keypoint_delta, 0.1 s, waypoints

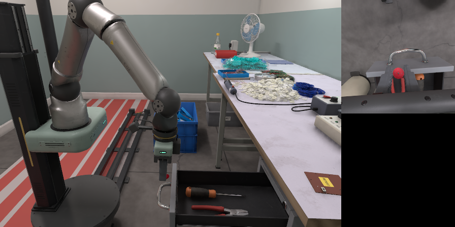R -23 421 565, -5 100 0, 4 0 100, 22. Base. Camera 561, 0 38 93, 100 0 0

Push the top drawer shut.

R412562517564495502564495493
